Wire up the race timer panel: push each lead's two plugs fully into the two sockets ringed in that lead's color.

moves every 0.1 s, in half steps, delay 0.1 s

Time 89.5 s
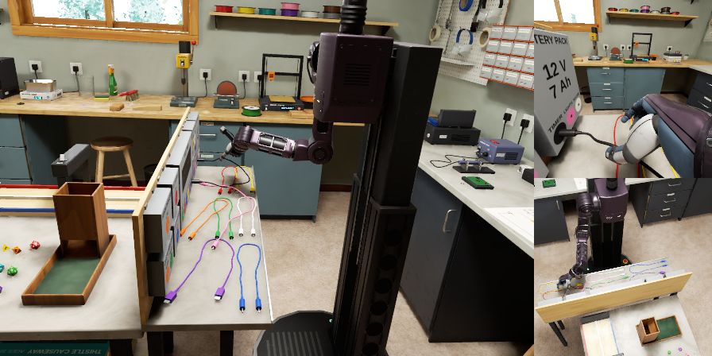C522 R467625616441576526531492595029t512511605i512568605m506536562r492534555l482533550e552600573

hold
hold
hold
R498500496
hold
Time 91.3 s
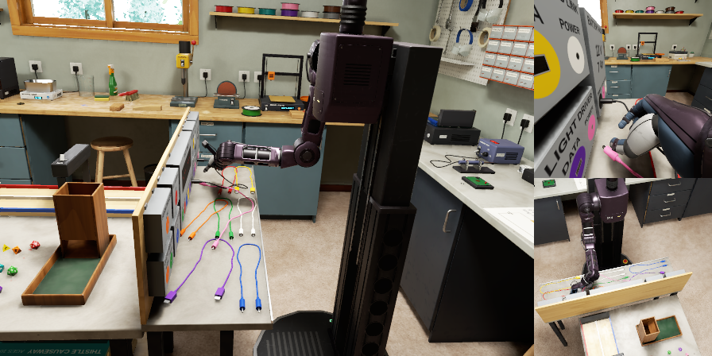C522 R451635600438574526529491595008t513524604i513554605m506536562r492534555l482533550e539600564

R501534499t499496501i499504501m500500501
R500520497
R501508499
hold
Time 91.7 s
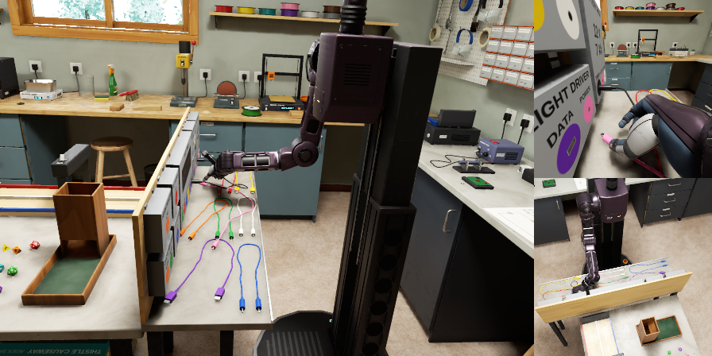C522 R451643599438574525529491595012t513522605i513557605m505536562r492534556l482533550e538600564

R501500499
hold
hold
R497502497501504501500
R494506498502508504500
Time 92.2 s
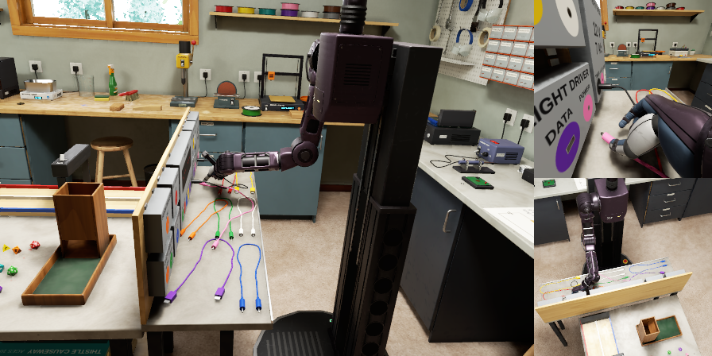C522 R451643599438574525529491595012t512522605i513557605m506536563r492534556l482533550e538600564

R490512499502512507500
R486518501503516508500
R489522501503512505500
R492522501500506503500
